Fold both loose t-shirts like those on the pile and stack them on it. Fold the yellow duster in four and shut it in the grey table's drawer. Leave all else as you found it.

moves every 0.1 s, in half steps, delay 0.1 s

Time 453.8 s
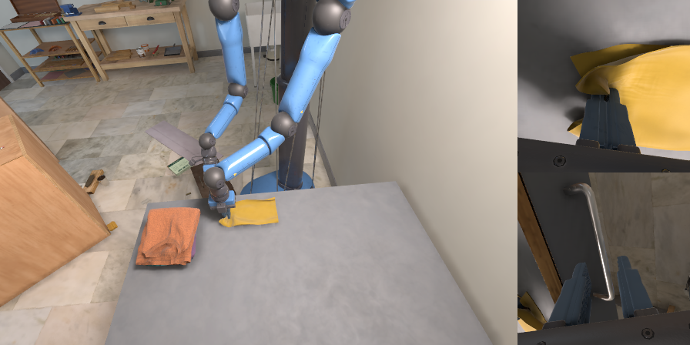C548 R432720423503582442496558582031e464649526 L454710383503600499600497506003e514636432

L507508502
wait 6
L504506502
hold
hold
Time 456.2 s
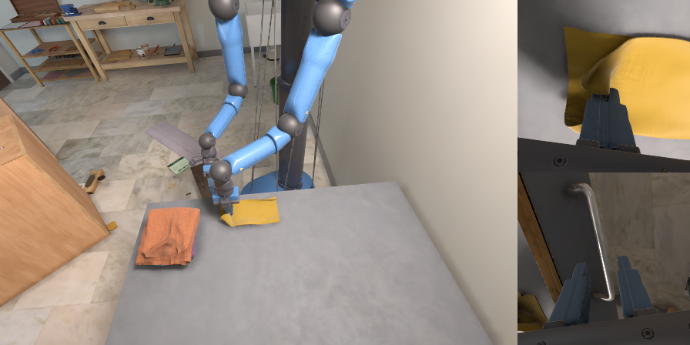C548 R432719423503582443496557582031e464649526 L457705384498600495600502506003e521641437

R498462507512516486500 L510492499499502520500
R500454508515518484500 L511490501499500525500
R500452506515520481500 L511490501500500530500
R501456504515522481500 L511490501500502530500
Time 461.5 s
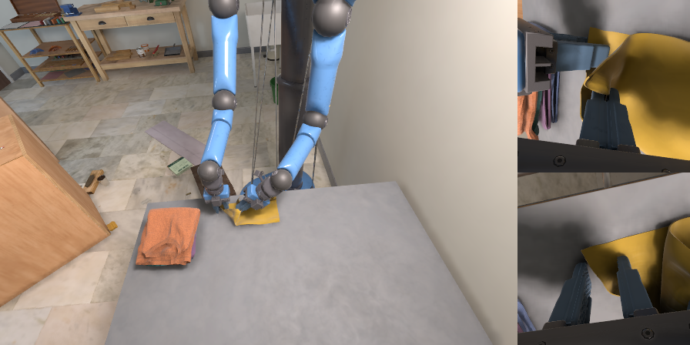C548 R448710390504600496600496506031e455631469 L465700384426567495567574503003e547649455

R500506500
R500506500500500500496
R501508501
R503506500500500500491
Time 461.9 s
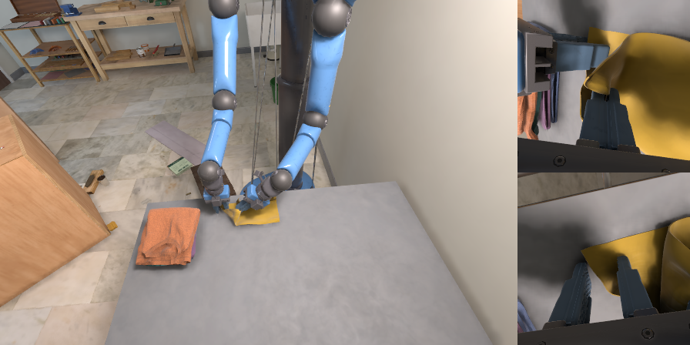C548 R448711390503600497600497505031e455631469 L465700384426567495567574503003e548649455

R506506500
R504506502500500500495
R504508502
R504508502500500500495
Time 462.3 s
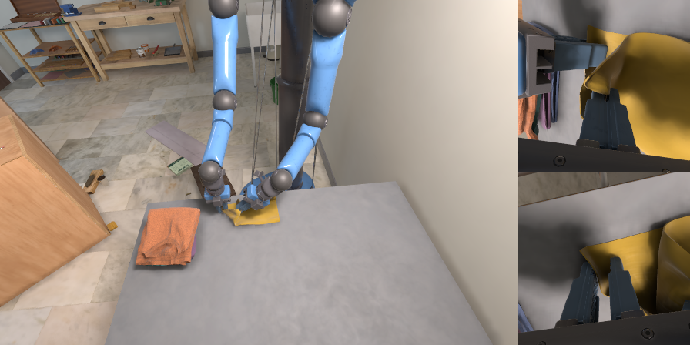C548 R449710390504600497600497505017e456631469 L465700384426567495567574503003e548649455

R507508502
R507506502500500500497
R507508502
R505508503500500500497
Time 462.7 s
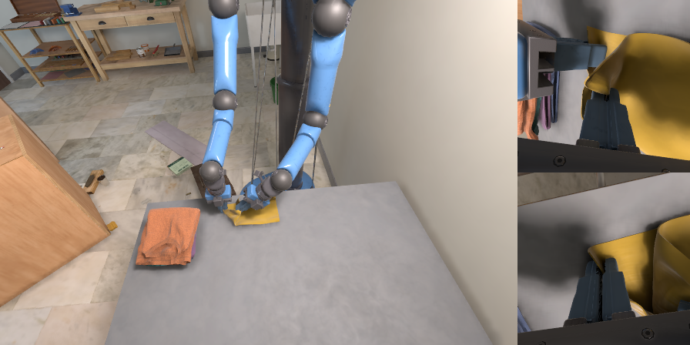C548 R450710390504600497600497505007e456631469 L465700384426567495567574503003e548649455

R507508505
R507506505
R508508503
hold
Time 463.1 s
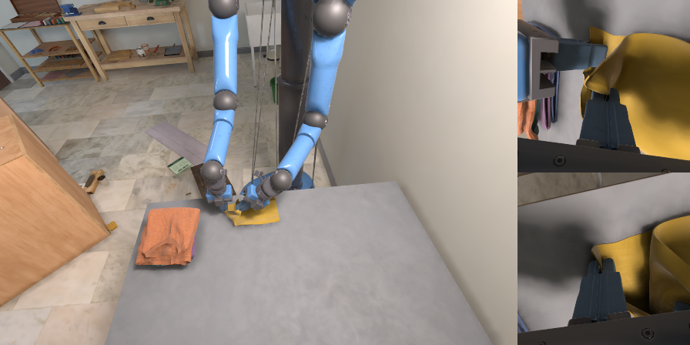C548 R451710390503600497600497505002e457632469 L465700384426567495567574503003e548649455

hold
R503506503
hold
hold
L500500500
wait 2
R505498503499500499500 L506496500
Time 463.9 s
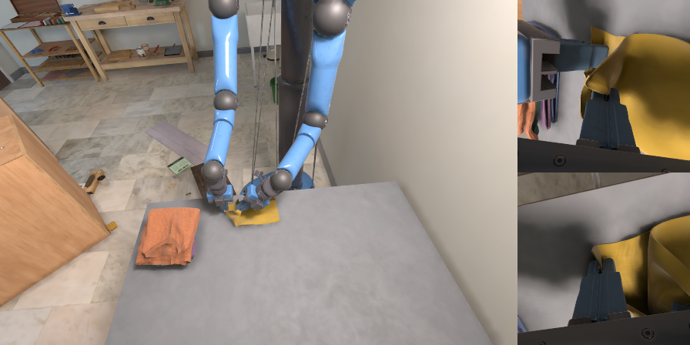C548 R451710390503600497600497505002e457632469 L465700384426567495567574503003e548649455

R510488505497498497500 L514492501501500501500
R514476504496498496500 L521490503
R518468505496500496500 L528488504
R522466504496500496500 L534492505501502499500
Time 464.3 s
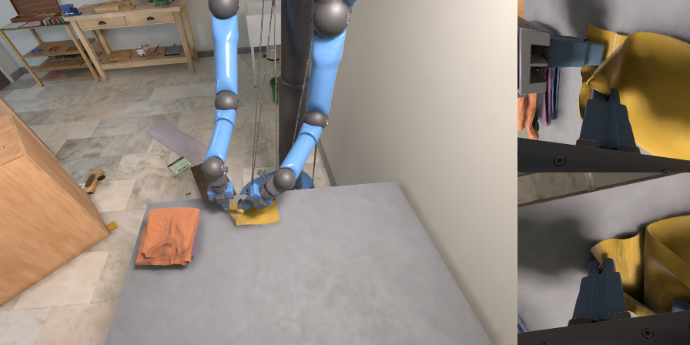C548 R454706391506600494600494506002e457634473 L470699384425567496566575504003e549649458

R525466504496500496500 L534498505
R527468503496500493500 L534500502
R530472503496498493500 L535502503
R531474504497498494500 L535504503
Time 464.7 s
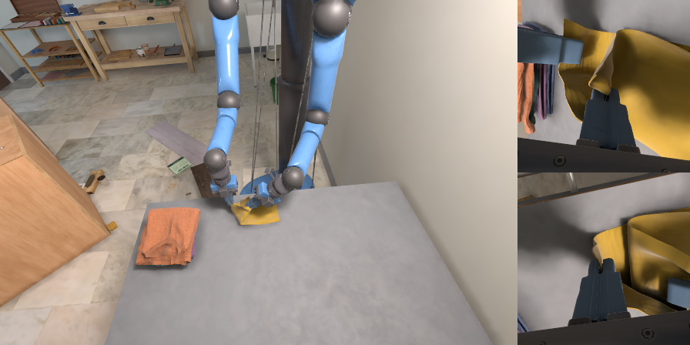C548 R460699392511599491599490507002e459637477 L477698385426567497567574504003e551649461

R531476504497500494500 L535506503
R532480506 L535510503
R535482506497500497500 L537518505
R535486503 L535522503
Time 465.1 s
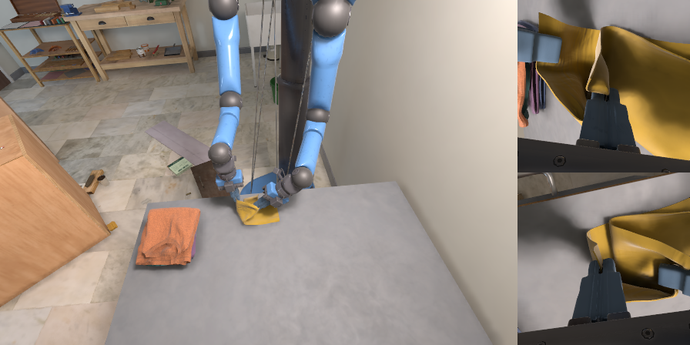C548 R467694393514598489599487507002e461638479 L485701386426567497567574504003e551649464

R535492503499500499500 L531522502
R537496505 L527522503
R537500505 L524522503
R531502504 L517518501
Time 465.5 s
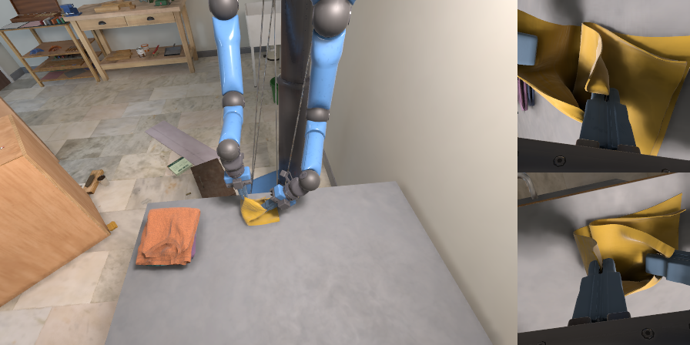C548 R475693394514598489599487507002e464639481 L491706387426567497567574504003e551649465

R522502504 L510512502
R513500502 L506506500500498500500
hold
hold
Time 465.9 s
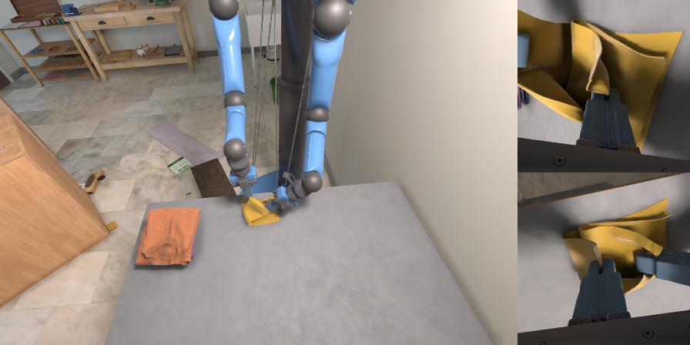C548 R478693395514598489599487507002e465639481 L493708387426567496567574504003e551649465

hold
hold
R506504497500500494500
R513510496501498489500
R519518497502498485500
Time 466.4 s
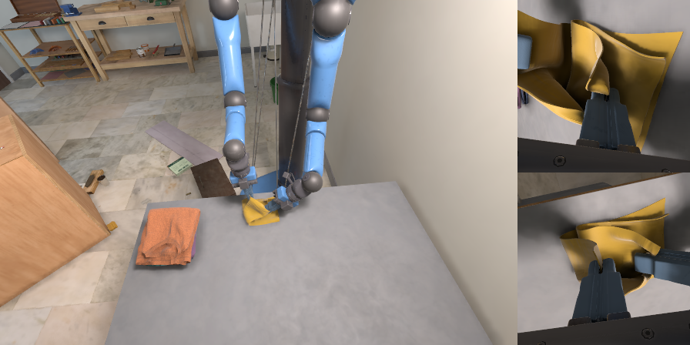C548 R479695394518598489598482508002e464639480 L493707387426567496567574504003e551649465

R524522497504498483500
R523518496502498485500
R516512497501500489500
R507506499500500494500
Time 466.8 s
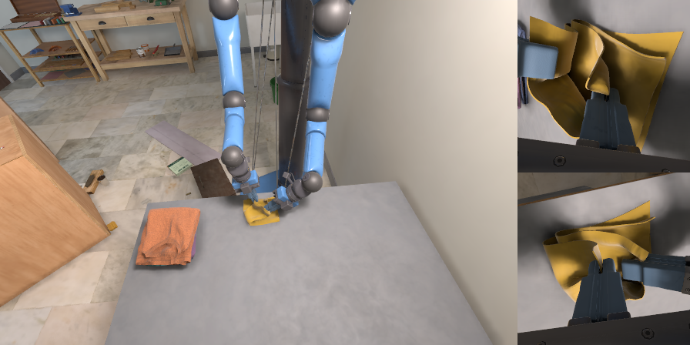C548 R484699393529595491596472508002e464638478 L493708387426567496567574504003e551649465

R503500500500500497500
hold
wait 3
L499498501500500500515
L497496500
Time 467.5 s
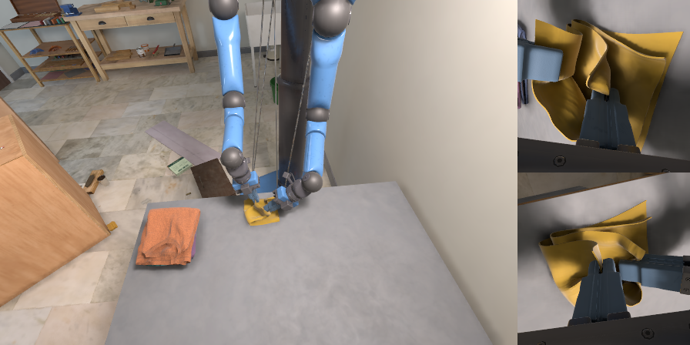C548 R484699393530595491595471508002e464638478 L493707387426567496567574504003e551649465

L497494500
L497494500
L496498501
L497496500
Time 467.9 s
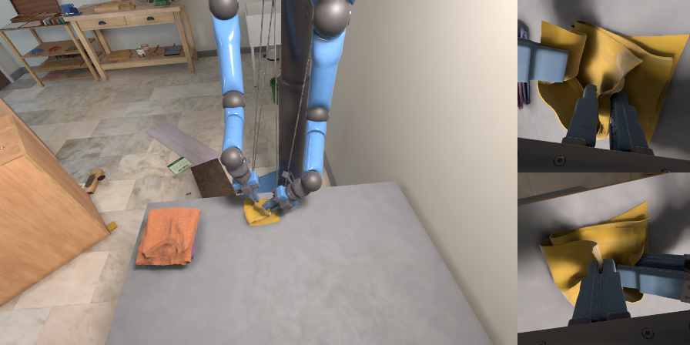C548 R484699393530595491595471508002e464638478 L492706387426567496567574504018e551649465

hold
L500498500
hold
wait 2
R501500501 L508496500500500503500
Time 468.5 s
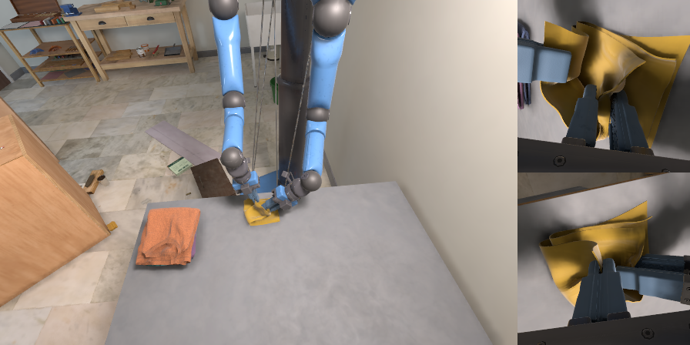C548 R484699393530595491595471508002e464638478 L492706387426567496567574504018e551649465

R501500501500500503500 L521492503498500504500
R501502501500500506500 L534488502500500506500
R504502502500500506500 L541484501498502507500
R507502502500500506500 L544480501498502507500
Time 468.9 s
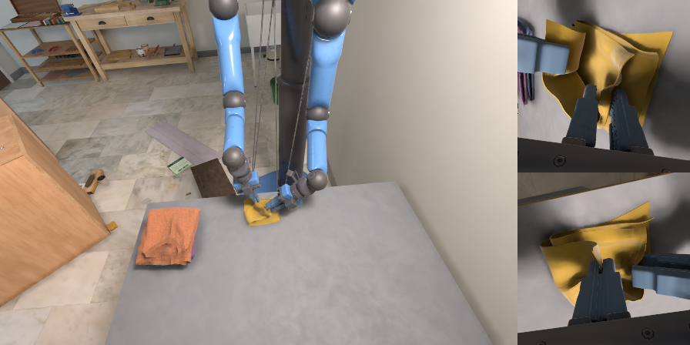C548 R485699394527596491596474508002e464638478 L498704387423564496564577503018e551649467

R507502502500500508500 L544478501500500503500
R507502502501500513500 L542478502502500496500
R510504502501502516500 L541476504500500492500
R515504502501502516500 L541472504501500489500
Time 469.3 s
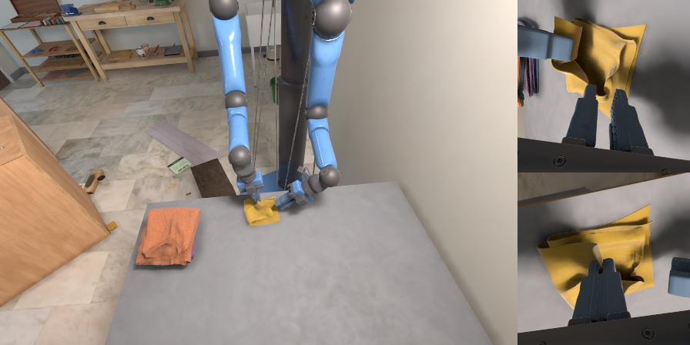C548 R486700394518598491598482507002e467638479 L508698388424565496565576503018e550648469

R517504504501502516500 L539472505501500489500
R514502504501502513500 L531476504499500490500
R511502501501500510500 L521482503500500492500
R506502500 L511490501
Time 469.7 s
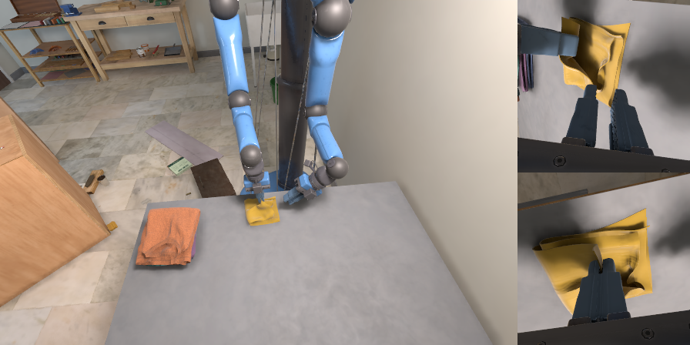C548 R490701394508599492599492506002e470637478 L515693389429570496570571503018e550648470

hold
hold
hold
R506500500501500504500 L504498502
R513502499502502509500 L510496502
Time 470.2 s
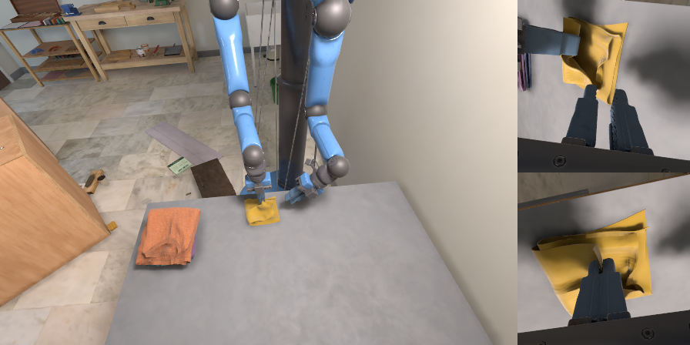C548 R490701395507599492600494506002e471637478 L516693389429571496571571504018e549648470

R517506498502502514500 L515494502
R520508498503502519500 L520494501
R521510500503502519500 L522494504
R523510498502502517500 L522492504
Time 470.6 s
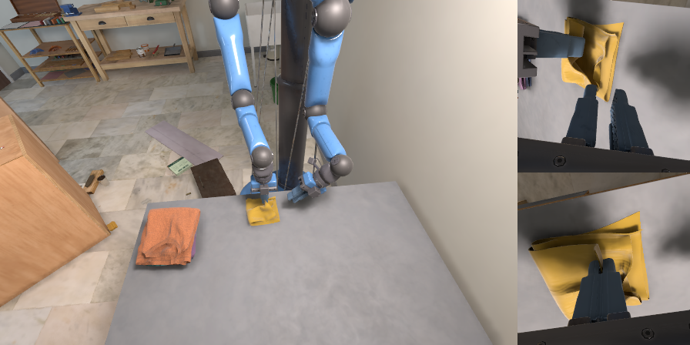C548 R494703394496600494600504505002e476634474 L519692389429571496571571503018e549648470

R523514501503500516500 L522492504
R520514501504500513500 L524492503
R515512502501500510500 L521492503
R511508501501500507500 L515494502
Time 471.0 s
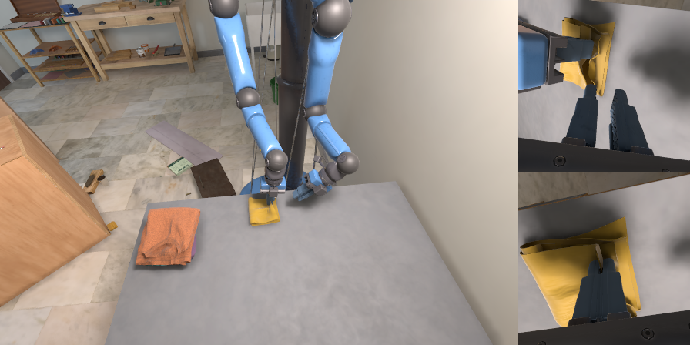C548 R498706394485599496599515505002e481630470 L524690390429571496570571504018e548648470

R506504500500500503500
hold
hold
hold
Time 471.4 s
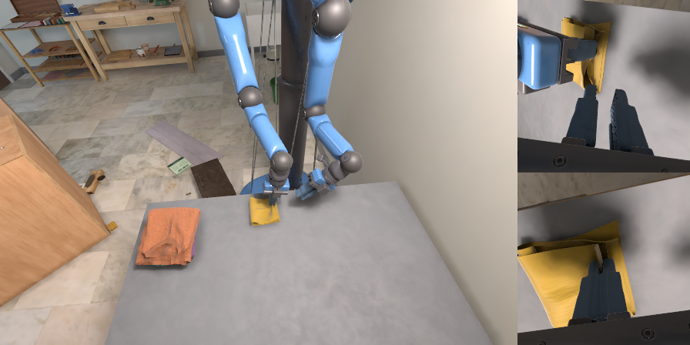C548 R499707394483598496598517505002e482630470 L526690390429571496571571504018e548648470

R503498500501500499524
R508496500500500497500
R508496500499500496500
R508498500499500496500
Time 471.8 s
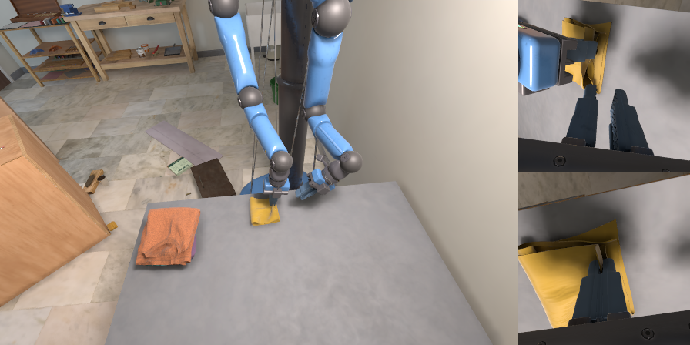C548 R500706394484599496599516505002e482630470 L526690390429571496571571504018e548648470

R508498500502500496500
R508496500502500496500
hold
R501500501
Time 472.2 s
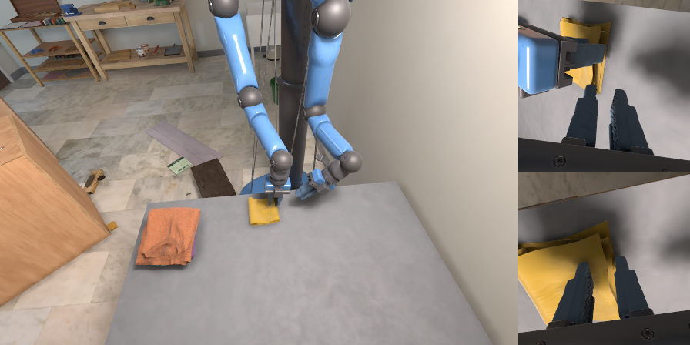C548 R502705394487599496599513505026e482630470 L526690390429571496571571504018e548648470

R501500501
hold
R500498500499500499500
R504492499499500496500
R508486500497500494500
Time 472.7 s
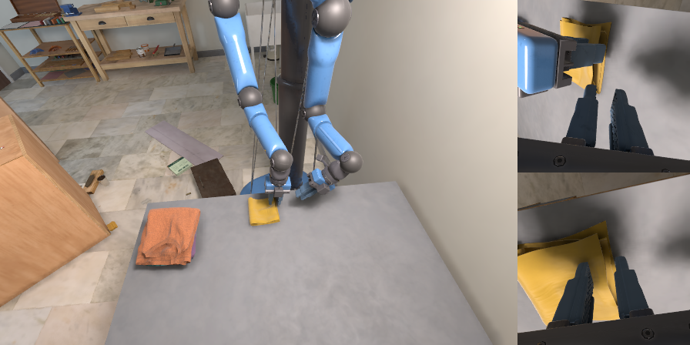C548 R502705395489599496599511505026e481630470 L526690390429571496571571504018e548648470

R508476500495500491500
R507470502495498488500
R498470504495498488500
R491470505495500491500
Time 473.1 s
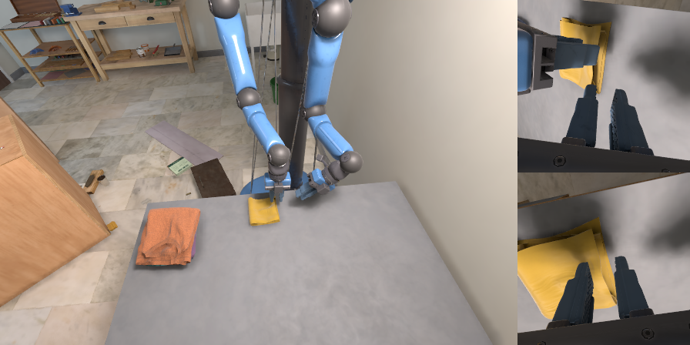C548 R504699395497600492600504505026e479634475 L526690390429571496571571504018e548648470

R488476505496500493500
R487484504496500496500
R493492501497500497500
R499498501
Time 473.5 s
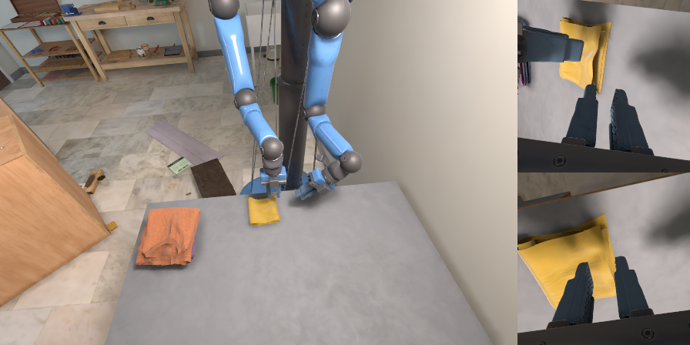C548 R501695396501599489600500505026e476636478 L526690390429571496571571504018e548648470

hold
hold
R484496503499494501504 L497498500500500497518
R467492508496486501500 L494498500500500494500
R451490514493480501500 L490498501498500491500
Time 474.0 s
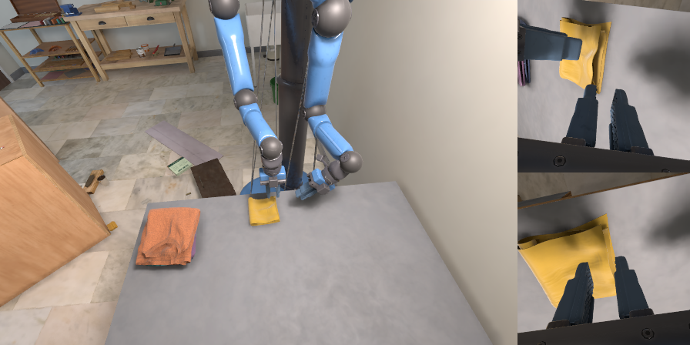C548 R499695396501599488600500509026e474638480 L525689390430572496572570504018e548648470

R439492519491474502500 L487498501498500489500
R434492522491470502500 L487498501496500487500
R434492522491470502500 L486500499496498487500
R437494519490472504500 L484500501496498487500
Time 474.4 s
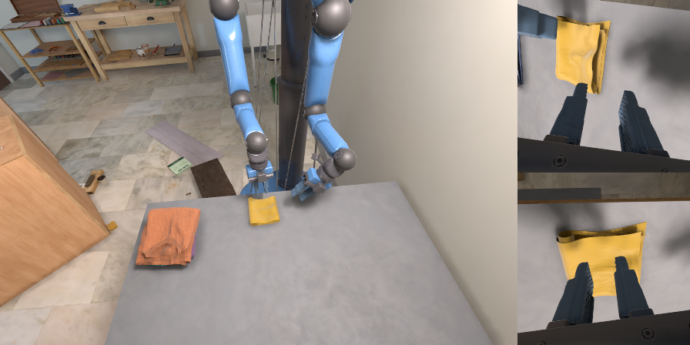C548 R486693400503598482596502529026e468643490 L523689390437577495577563502036e549648472

R441496521490472504500 L483500499498500489500
R444498521491470502500 L483500499499500487500
R445498523491470502500 L483500499498500486500
R446500524490472507500 L483500499496500487500
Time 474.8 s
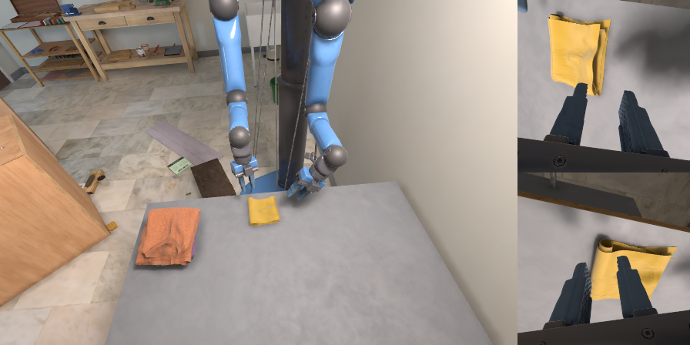C548 R473692405506597476587507549030e463646499 L519690390445583493583555502036e551648473

R448502526490472509500 L482500500498500489500
R449502527491472511500 L480502502499498487500
R450504528491474511500 L480502499499498487500
R450508531491474511500 L480500499499500487500
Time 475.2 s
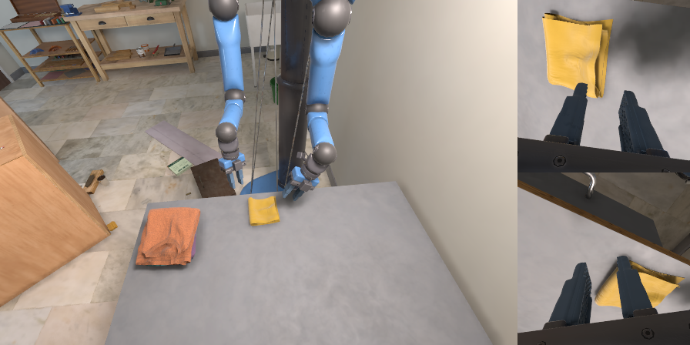C548 R461692410506595470574516566030e461648508 L515690390454588492589546502036e552648473

R452510530489472512500 L479500500498500489500
R454512530491472514500 L476502500498498489500
R456514532492474512500 L476502500498498489500
R457514527491474511500 L476500500499500487500
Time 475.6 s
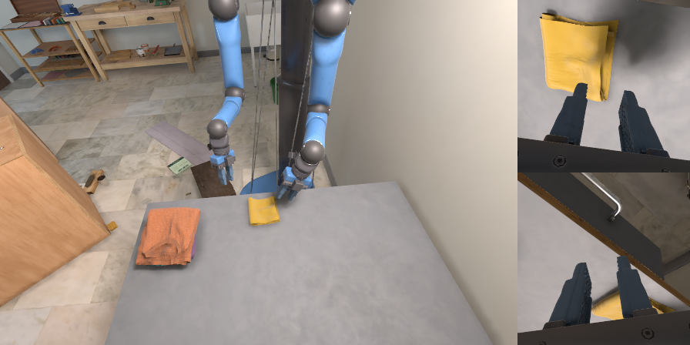C548 R451695417504593464557527578030e461649517 L510690389462592490592538502036e554648471

R460516525491472511500 L474500501499500487500
R465520521491472511500 L472502501498498489500
R465520515489474512500 L470502500496498487500
R468522512489474512500 L469500498498500486500
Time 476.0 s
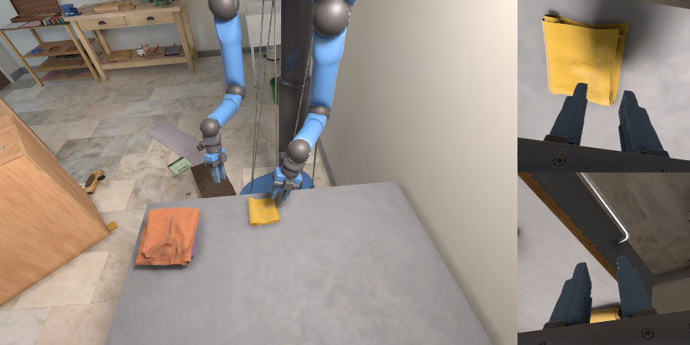C548 R442699422505591458537537585030e462649523 L504691390472595489596529503036e554649467

R471526507488474514500 L466502501498500486500
R474536504488476516500 L463504501499498484500
R477548504488478516500 L457506501498498483500
R479558500485478516500 L453508499498498483500
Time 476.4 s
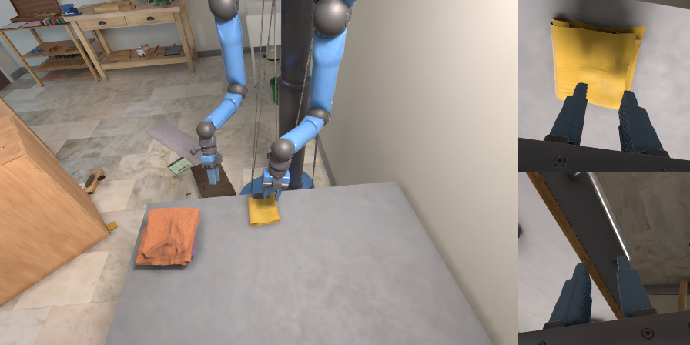C548 R435707423504587450513549586030e464649526 L495692389485598487599515503036e550649460

R482562500485478516500 L453508502498498483500
R486554502488484514500 L460506501498498486500
R492540500492488510500 L470504500499498490500
R496520498 L484502501500500494500
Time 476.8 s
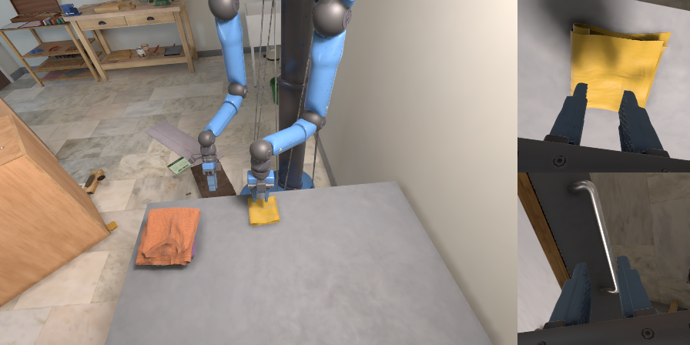C548 R432718423503582444498557582030e464649526 L487693389496599486600505505036e544648454

hold
hold
hold
hold
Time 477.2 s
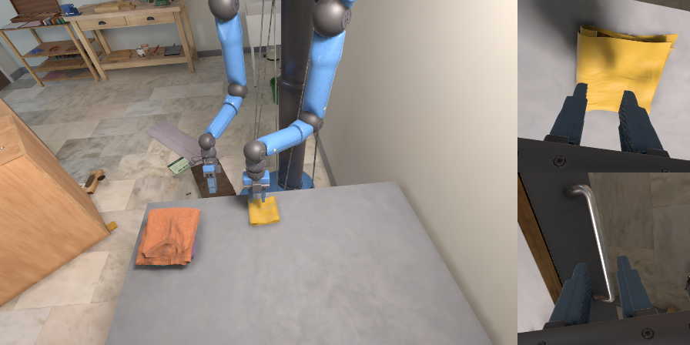C548 R432720423503582443496557582030e464649526 L485693389497599486600504505036e543648453

hold
R500508494
R501516489
R501526480
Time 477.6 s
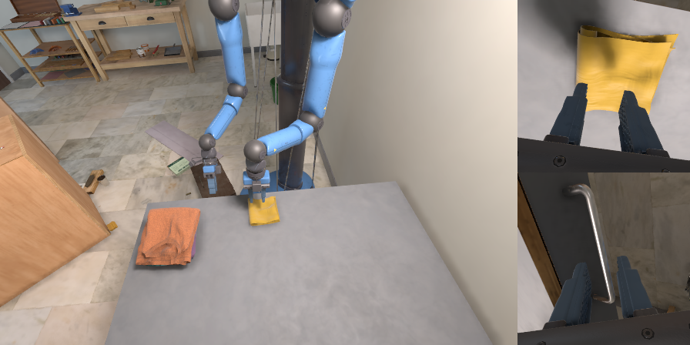C548 R432722421503582443496557582030e463649524 L485693389497599486600504505036e543648453

R501534477
R501538475499500501500
R501536475
R501528480
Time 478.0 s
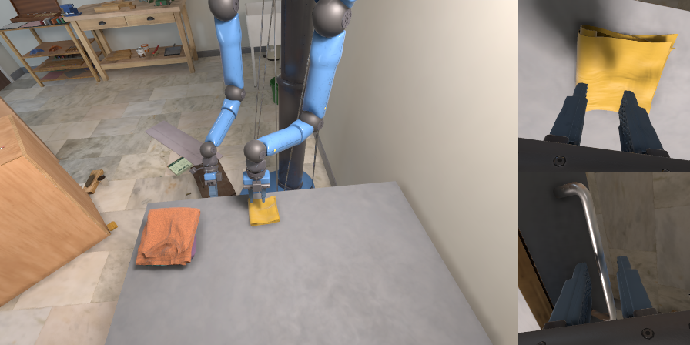C548 R432730416503582442496558582030e460649517 L485693389497599486600504505036e543648453

R499520487
R500510494
hold
hold
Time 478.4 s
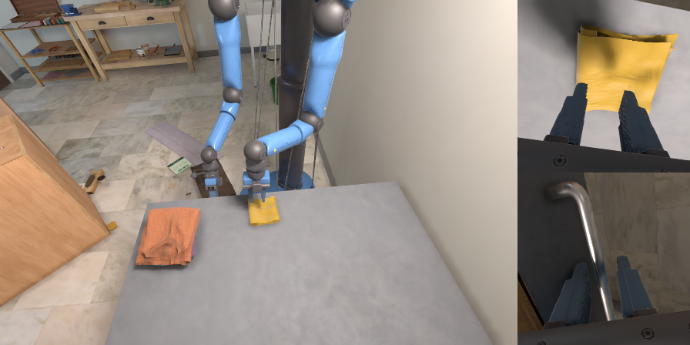C548 R432732414503582442496558582030e459648514 L485693389497599486600504505036e543648453

hold
R500500500
R500500500500498500470
hold
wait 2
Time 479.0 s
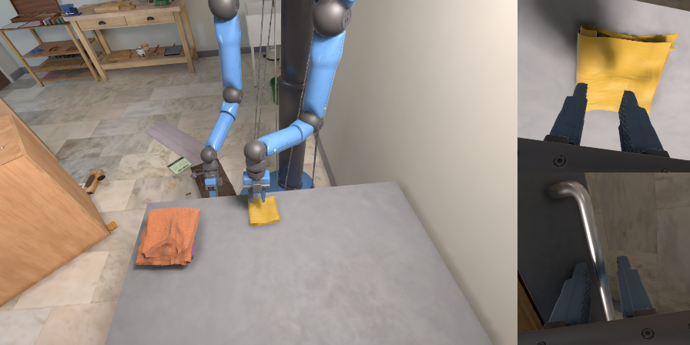C548 R432732414503582443495558582030e459648514 L485693389497599486600504505036e543648453

hold
hold
hold
hold
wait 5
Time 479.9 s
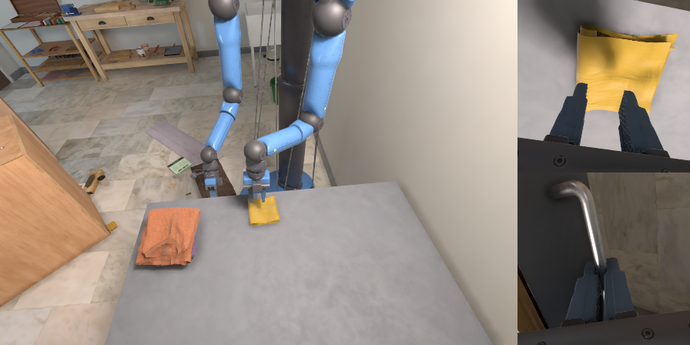C548 R432732414503582442494558581010e458648514 L485693389497599486600504505036e543648453

hold
R501502504
R501502510
R501502513501502499500
R501504516
R501504516
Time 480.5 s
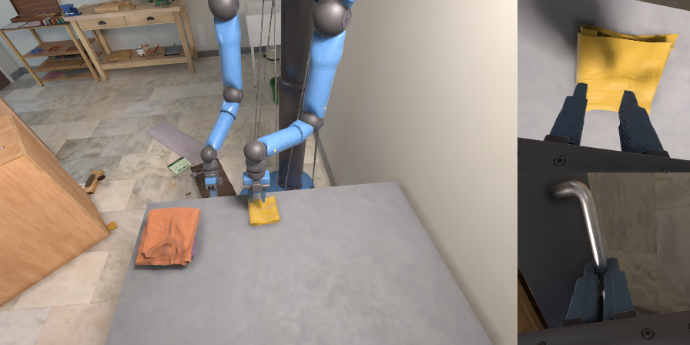C548 R432732416503582442494558581010e459649515 L485693389497599486600504505036e543648453

R501504516
R501504516501504499500
R501504516
R501504513
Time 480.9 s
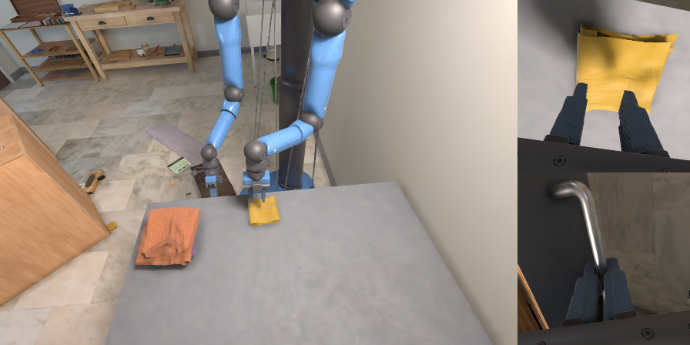C548 R432732418503582442495558582010e460649518 L485693389497599486600504505036e543648453

R501504510
hold
hold
hold
R502504511
